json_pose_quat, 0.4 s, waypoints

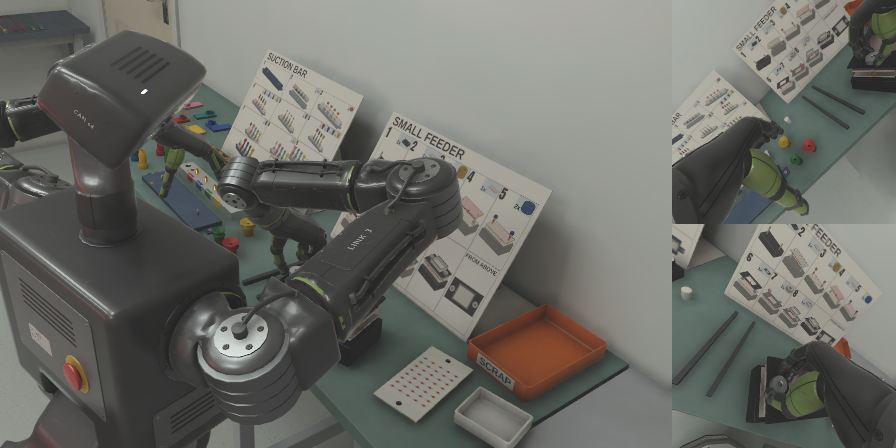R 384 49 908, -1 1 -100, 94 -34 -1, 24, tips 28 28 123, 22 71 125, 4 64 123, -10 42 56, -22 42 51. L 384 331 961, 1 0 -100, -91 42 0, 96, tips 15 12 123, 21 -106 124, 4 -106 125, -13 -107 122, -28 -104 102. Base. Camera -315 -624 1563, 66 56 -50, 67 -74 5
{"right": {"position": [0.384, 0.049, 0.908], "rotation": [0.006, -0.819, -0.573, 0.000], "gripper": 0.024, "thumb": [0.028, 0.028, 0.123], "index": [0.022, 0.071, 0.125], "middle": [0.004, 0.064, 0.123], "ring": [-0.010, 0.042, 0.056], "little": [-0.022, 0.042, 0.051]}, "left": {"position": [0.384, 0.331, 0.961], "rotation": [0.003, -0.538, 0.843, 0.000], "gripper": 0.096, "thumb": [0.015, 0.012, 0.123], "index": [0.021, -0.106, 0.124], "middle": [0.004, -0.106, 0.125], "ring": [-0.013, -0.107, 0.122], "little": [-0.028, -0.104, 0.102]}, "base": [0.000, 0.000, 0.000]}

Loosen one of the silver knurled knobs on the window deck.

{"right": {"rotation": [0.002, -0.981, -0.194, 0.001], "gripper": 0.036, "thumb": [0.017, 0.021, 0.124], "index": [0.024, 0.073, 0.125], "middle": [0.005, 0.072, 0.125], "ring": [-0.010, 0.041, 0.063], "little": [-0.021, 0.039, 0.058]}, "left": {"position": [0.384, 0.332, 0.961], "rotation": [0.003, -0.538, 0.843, -0.001]}}
